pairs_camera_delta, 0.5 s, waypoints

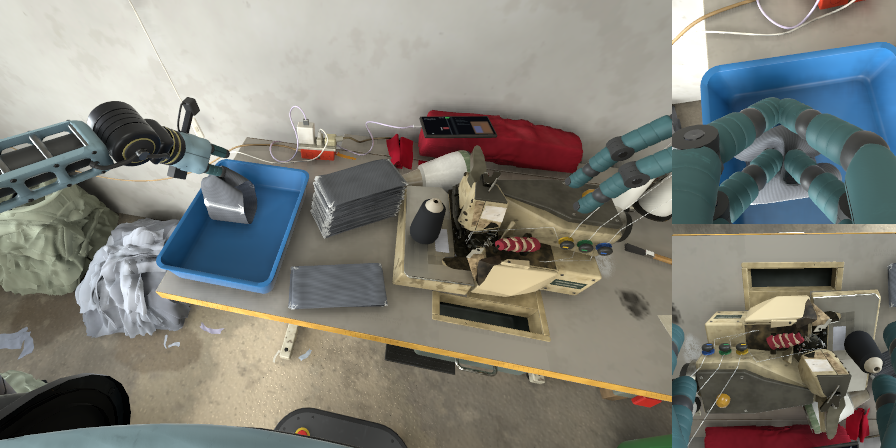R 330 -26 321, 0 60 80, -98 -16 12, 112, tips 19 -66 131, 19 66 131, -19 66 131, -19 -66 131. L -247 -132 647, 23 -2 97, 93 29 -21, 0, tips 19 2 131, 19 -7 133, -19 -8 133, -19 7 133. Camera 617, 0 -59 -80

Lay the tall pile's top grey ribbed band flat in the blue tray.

R: position x=+0 y=+0 z=+0 | L: position x=+0 y=+47 z=+62 rotation rx=+0.0 ry=+0.0 rz=+0.1 thumb thumb_x=+0 thumb_y=-19 thumb_z=-14 index index_x=+0 index_y=+34 index_z=-25 middle middle_x=+0 middle_y=+35 middle_z=-26 ring ring_x=+0 ring_y=-34 ring_z=-25
